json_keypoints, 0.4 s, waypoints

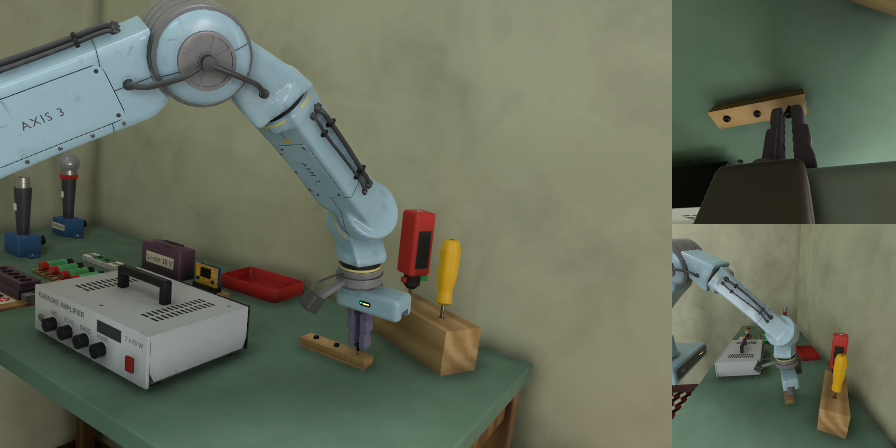R 636 -268 41, 13 0 -99, -1 -100 0, 8. Base. Camera -45 -663 352, 82 55 -18, 57 -82 10
{"arm": {"points": [620.3, -267.7, 160.1, 636.2, -254.1, 41.2, 635.9, -281.9, 41.2]}, "base": [0.0, 0.0, 0.000]}

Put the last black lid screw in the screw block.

{"arm": {"points": [619.5, -267.5, 151.8, 635.8, -255.5, 32.9, 635.4, -280.7, 32.9]}, "base": [0.0, -0.2, 0.000]}
